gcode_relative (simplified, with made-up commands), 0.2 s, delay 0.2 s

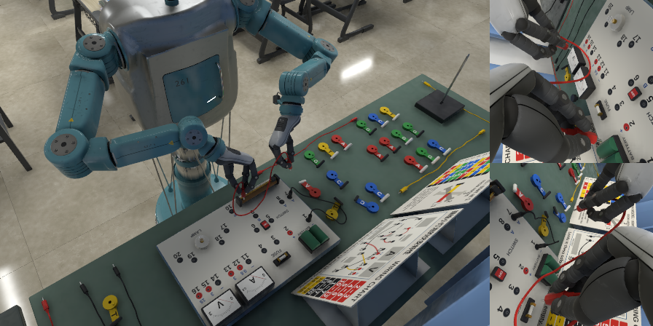R 501 -76 245, 43 -12 -89, 26 97 0, 4, tips 15 34 125, 25 52 126, 6 54 125. L 501 85 245, 44 11 -89, -26 97 0, 3, tips 15 -35 124, 25 -50 125, 7 -56 125. Base. Camera 956 -411 1026, -51 38 -77, 59 81 1

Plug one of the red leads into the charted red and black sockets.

T1 G91 G1 X0.0 Y0.0 Z0.0 A0.0 B0.0 C0.0 S0.0
T2 G91 G1 X0.0 Y0.0 Z0.0 A0.0 B0.0 C0.0 S0.0
M100 (base) -1.0 -0.2 0.0
